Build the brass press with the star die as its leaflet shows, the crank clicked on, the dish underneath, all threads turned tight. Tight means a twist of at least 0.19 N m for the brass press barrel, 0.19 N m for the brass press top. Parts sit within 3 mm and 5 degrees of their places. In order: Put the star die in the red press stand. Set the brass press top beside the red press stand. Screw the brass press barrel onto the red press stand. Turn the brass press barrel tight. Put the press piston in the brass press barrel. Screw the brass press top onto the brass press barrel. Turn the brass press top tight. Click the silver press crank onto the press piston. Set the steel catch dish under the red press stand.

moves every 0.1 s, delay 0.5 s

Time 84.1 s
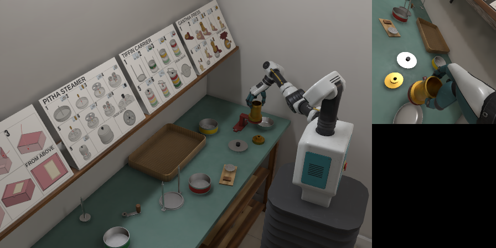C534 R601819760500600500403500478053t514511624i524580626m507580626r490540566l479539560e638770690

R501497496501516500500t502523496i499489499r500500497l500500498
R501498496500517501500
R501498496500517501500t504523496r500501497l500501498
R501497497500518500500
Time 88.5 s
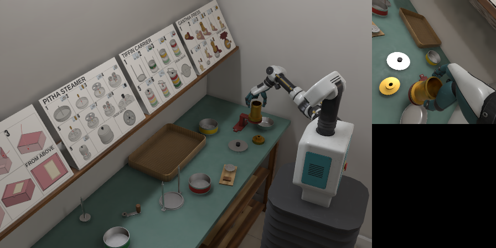C534 R601819759500600500400500499067t515506624i523588626m507588625r490540566l478539560e652777688

R500498496t500512500i501489500m500488500
R499497493500500499500t500512500i500489500m500488500
Rt500510500i500489500m500490500
R502498495t501504500i499501500m500501500
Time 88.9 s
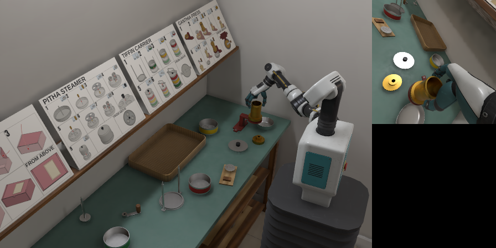C534 R601819760500600499401500484067t515506624i523588626m507588625r490540566l478539560e643773689

R501498495t502512499i499497499m500497498r500500498l501501498
R501498495500501500500t503520497i499493499m499493497r500500497
Rt503521497i499491499m499491498l501501497
Rt504523496i499488499m500488498r500500497
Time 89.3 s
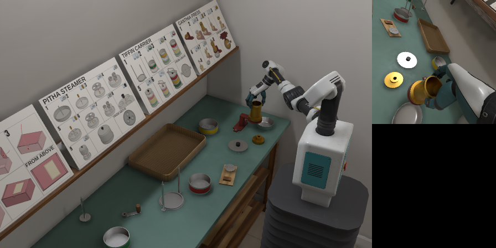C534 R601819760500600500403500477053t515512625i524580626m507579626r490540566l478539560e636768690

Rt504524495i499487498m500487497r500500497l500500498
R501497496500506500500t504529494i499485498m500485496l500500498
R501497496500512500500r500500497l500500498
R501497496500516500500t504530493l500501498
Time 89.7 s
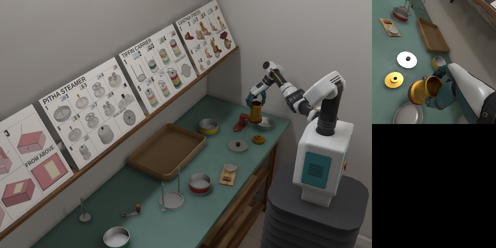C534 R601819760500600500403500478052t514513624i523581625m506580625r490540564l479539558e638770690

R501497496500517501500r500501497l500501498
R501497496500516501500
R501497496500516500500t506530494r500501498l500501498
R500497497500520500500
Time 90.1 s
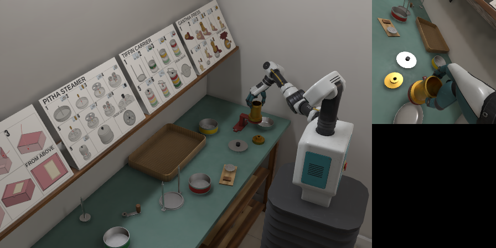C534 R601819760500600500402500481051t514513624i523580625m506578625r490540561l479540555e640772690

R501497497500527500500
R501497497500532500500t507530493r500501499
R500497496500534501500
R500497496500534501500
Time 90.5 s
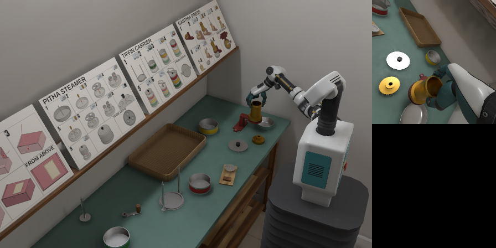C534 R602819760500600500400500504050t512514624i523580625m506579625r490541558l478541553e655777688

R499497496500533501500
R498497496501534500500
R499497496500541500500
R499497497500548500500
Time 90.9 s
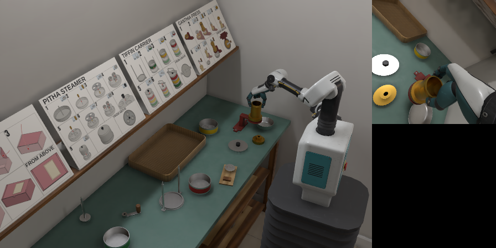C534 R602819760501600499408501540051t513514624i523580625m506579625r490541557l478542552e670775686

R499497498501551500500
R498497498501553500500
R498497499500553500500
R498497499500553500500
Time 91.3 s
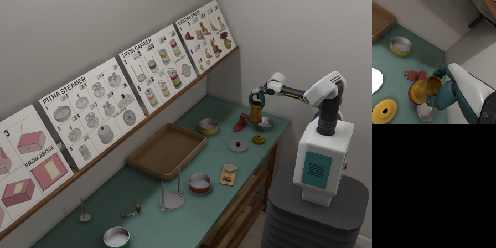C534 R602819760500600500438500579050t513515624i523581625m506580625r490542556l478542551e676773684

R498497499500551499500
R498497499500548499500
R498497498500535499500
R499496498500517499500t511529494i498485498m499484496r499501499
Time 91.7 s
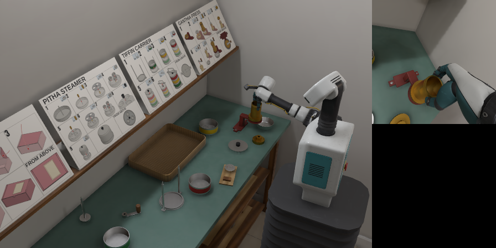C534 R602819759499600500508500600051t515514624i524581625m506579625r490542556l478542551e656794679

Rt516529494m498482496
Rt519529495
Rt517528495i497486498m498483496
Rt509513499i498493499m500492498
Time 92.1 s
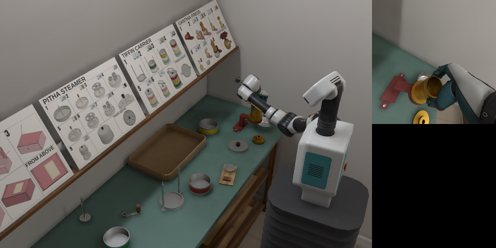C534 R602819759499600500573501568050t510514624i524580625m506580625r490542556l478542551e626794676

R500496498500500501500t498500500i499500500m502501500
R500489498500498501500t499498499i499502500m501503500
R500479499500495500500t499496499i499504500m501505500
R500474499500492500500t502487500i499510500m500511500r500498502l500499502
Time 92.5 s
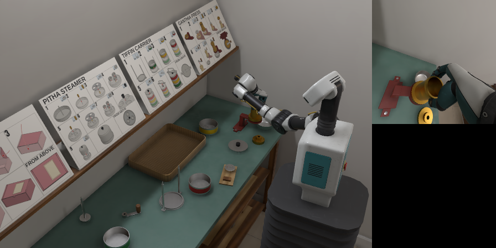C534 R601819759500600500581500558049t506515623i526579625m506580625r490543556l478542551e621792676

R501476498500492500500t506488501i499510500m500511500r500499503l501498503
R501484498500495500500t507493501i499505500m499504500r500500505l501498506
R501492499500498500500t506500501i499500500m499498500r500499506
Ri499498500r500499503
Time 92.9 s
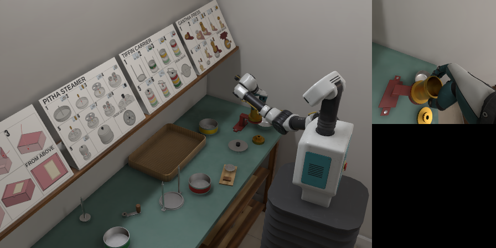C534 R601818759500600500580500560053t506514624i526582626m507583625r489543556l478542551e622792677

Rt502502500m500498500r500500502l500500502
Rt502501500r500500502l500500502
Rr500499503
Rr500500502
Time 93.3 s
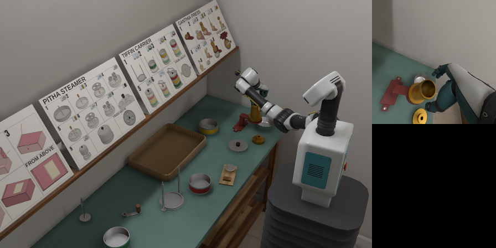C534 R601809759500600500573500568075t511502624i525591626m507593625r490541559l478540554e624791678

Rr500500502
hold
hold
R501498498
Rt500498500i499503500m499493498
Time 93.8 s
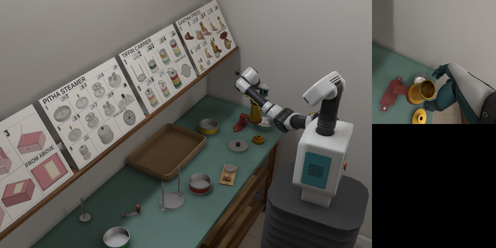C534 R601809759500600500573500568070t515504624i524589626m506590625r490540565l478539559e624790678

Rt500493500i496508500m498473489
Rt500487500i493513499m499461470
Rt500486499i493513498m501464459
Rm502480465
Rt500496499m501493481
Rm500498493
Rm500500495
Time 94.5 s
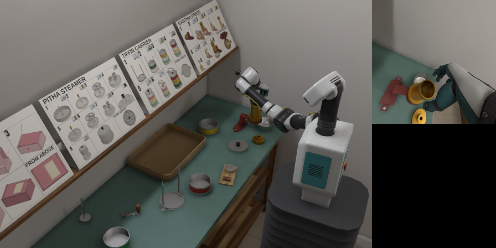C534 R601809759500600500573500568068t515500625i521595626m505571619r490540566l478539559e624790678

R499498497501500501500t500506501i499493502
R493498492503499503500t500511501i499488502
R484498485506499506500t500514501i500489501
R474498478510499510500t500513500i500488500
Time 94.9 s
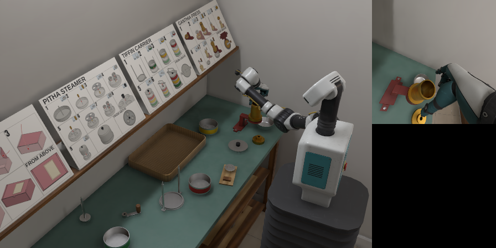C534 R601809759500600500573500568071t515488623i515606624m506543579r490540566l478539559e624790678

R468499472512498513500t500512500i500490500
R465499469513498514500t500513500i500488500
R464500470513498514500t500513500i500489500
R464503471513498514500t500511500i500489500
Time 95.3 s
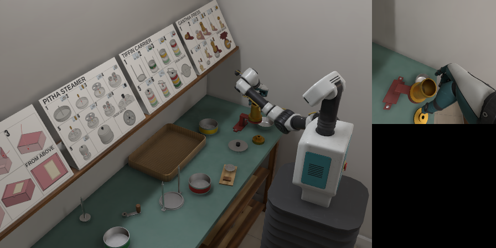C534 R599809758497600503572500569059t515496624i515596626m506543575r490540566l478539559e625792678

R465508472513498514500t500509500i500489500
R467513473513498514500t500502499i500495499m500500499r500500499l501500500
R472516475512499513500t501512497i502486497m500500497r500500497l501500498
R480514481509499510500t500501500i500496500m500501500r501500500l501500500
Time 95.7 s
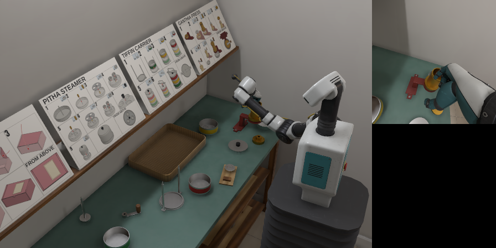C534 R584809747478595521571500571036t515512624i515583626m506543575r490540566l478539559e626802671

R487510488506499506500t501510499i501489498m500500499r500500499l500500499
R493504494503499503500t500496501i499504501m500500502r500500502l500500501
Ri499505501
Rt499495501r500500501
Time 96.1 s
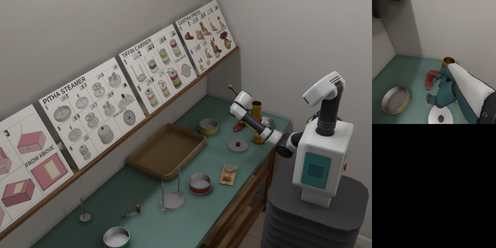C534 R568813736460583538569500573021t515521624i515572625m506543574r490540566l479539559e624813657

hold
B500501502
B502506511
B504516528
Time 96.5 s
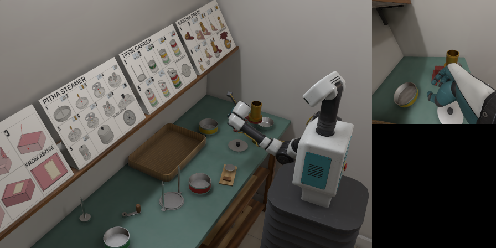C534 R563817733453577544568500573013t516527623i516565624m506543574r490540565l479539559e624818648

B506526545
B508532557
B508534560
B508533557
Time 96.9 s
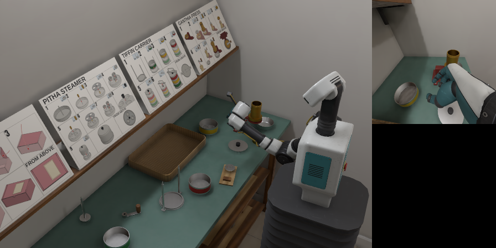C534 R562817732453577543568500574019t515523624i515570626m506543574r490540566l479539559e623818648

B506527548
B504519534
B502509516
B503505511
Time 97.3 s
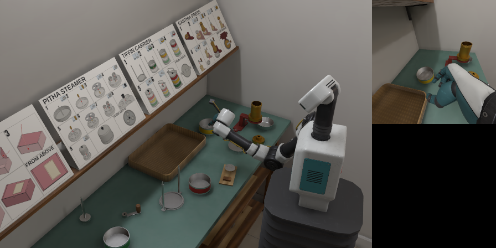C534 R531817711447577536556500583019t515523624i515570626m506543574r490540566l479539559e607819639

B507511524
B512521542
B515528554
B517531559
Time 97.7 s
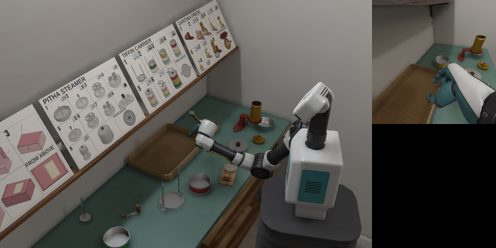C534 R507817689443577530546500589019t515523624i515570626m506543574r490540566l479539559e590818626

B517531558
B514526551
B509518536
B505508518
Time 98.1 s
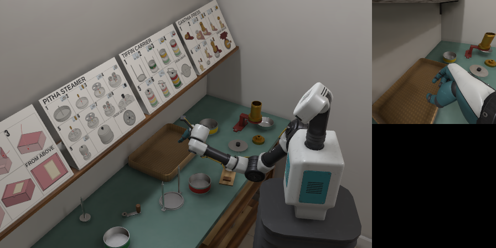C534 R491817675440577523537501593019t515523624i515570626m506543574r490540566l479539559e580818619

B504505511
B509509522
B516517539
B523523553
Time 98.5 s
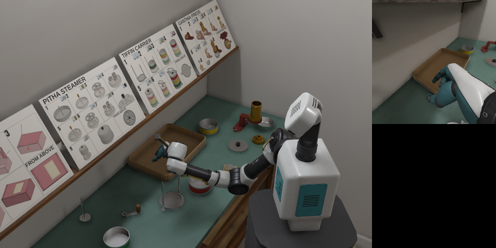C534 R462817639438577514522500598019t515523624i515570626m506543574r490540566l479539559e560818600

B526526559
B525526559
B520522550
B515516536
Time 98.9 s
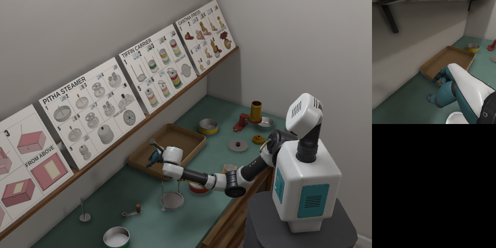C534 R455817629436576509515501599019t515523624i515570626m506544574r490540566l479539559e553818594

B507507517
hold
hold
hold
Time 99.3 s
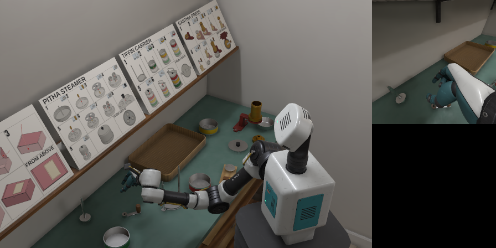C534 R429818587436577499498500600019t515523624i515570626m506543574r490540566l479539559e534818572

hold
hold
hold
hold
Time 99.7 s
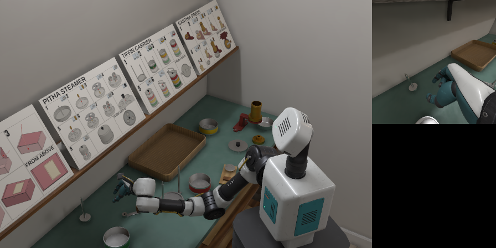C534 R425817577436577496494500600019t515523624i515570626m506543574r490540566l479539559e528819564

hold
R492501504500499502500
R481504507499499504500
R469508511499498506500
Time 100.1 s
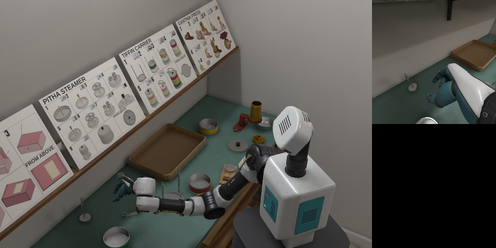C534 R425817577436577496493500600019t515523624i515570626m506543574r490540566l479539559e528818563

R461511515499497508500
R459511516499497509500
R462510516499497509500
R471507512499498508500
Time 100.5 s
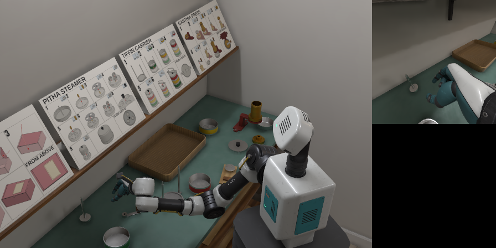C534 R422818578435576495493500600019t515523624i515570626m506543574r490540566l479539559e527818564

R481504508500499505500
R491500503500499503500
hold
hold
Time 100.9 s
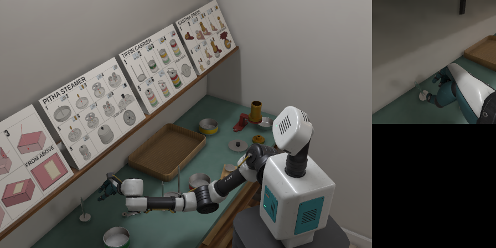C534 R405823585427568491489501599019t515523624i515570626m506543574r490540566l479539559e521814566

hold
R501499500
hold
hold
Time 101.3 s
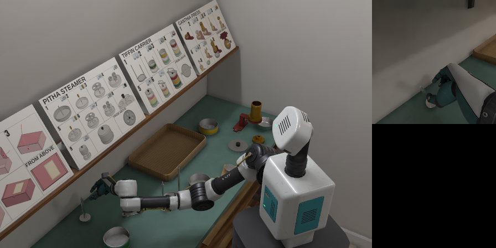C534 R397825588423563489487500599019t515523624i515570626m506543574r490540566l479539559e517810567

R501497499
hold
hold
R495504498t500501500i500499500
R488509497t501508499i501492499m500500499r500500499
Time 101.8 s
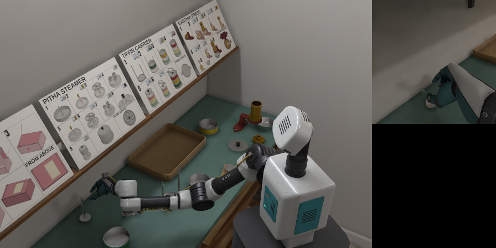C534 R397826588423563489487500599019t515523624i515570626m506543574r490540566l479539559e517810567

R485511497t500503500i500497500m499500500r499500500
R486510497t501509498i501491498m500500499r500500499l500500499
R488509498t499499500i499502500m500500501r500500501l500500501
R490507498
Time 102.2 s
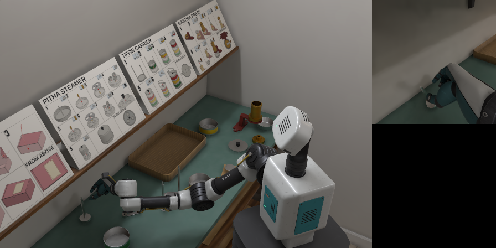C534 R397826588423563490487500599019t515523624i515570626m506543574r490540566l479539559e517810567

R493505498
R495504498t500498501
R497501498
R499499499
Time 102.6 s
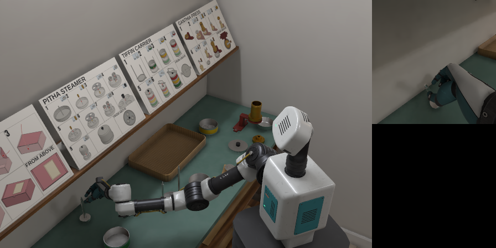C534 R390831587423563489487500599008t516530623i516563625m506543574r490540565l478539559e511805563

hold
hold
hold
hold
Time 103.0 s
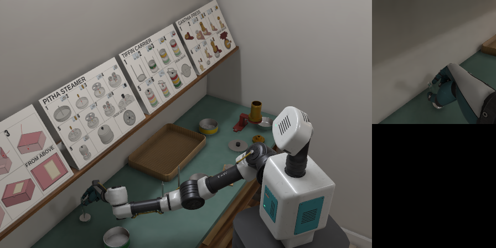C534 R386834586423563489487500599014t515527624i515567625m506543575r490540567l478539560e507800560

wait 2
R503498499t500506500i500496500
hold
Rt500506500i500496500
Rt500505500i500496500
Rt500505500i500496500
Rt500505500i501496500
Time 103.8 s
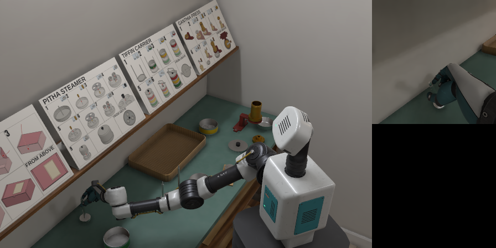C534 R386835586423563489487500599014t515526625i515567625m506543575r490540567l478539560e506799559

R502497500t500505500i501495500
Rt500503499i500497499m500500499r500500499l500500499
Rt501509497i501491497m500500497r500500498l501500498
Rt502516493i503486494r500500497l501500497
